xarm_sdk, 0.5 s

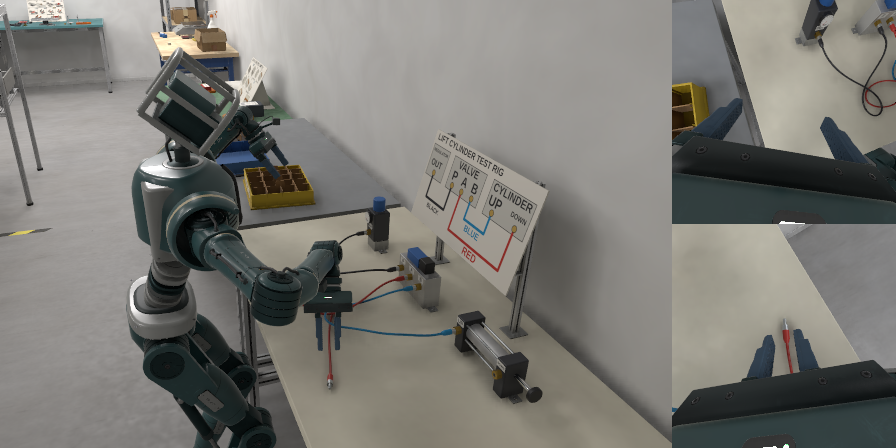R 272 -410 88, -16 -55 -82, -96 28 0, 28. L 370 359 233, 52 -28 -80, -48 -88 -1, 110. Base. Camera -81 -1405 907, 31 84 -44, 94 -34 1
right.set_servo_cartesian([272.2, -409.8, 88.0, -179.8, -34.6, -106.7])
right.set_gripper_position(213)
left.set_servo_cartesian([369.7, 359.2, 233.1, -179.6, -36.4, -29.1])
left.set_gripper_position(850)
base.move(0.0, 0.0, 0.0)

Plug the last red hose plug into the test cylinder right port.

right.set_servo_cartesian([270.7, -424.7, 24.7, -180.3, -34.3, -109.3])
left.set_servo_cartesian([369.6, 359.1, 233.4, -179.6, -36.4, -29.1])
base.move(0.0, 0.2, 0.0)
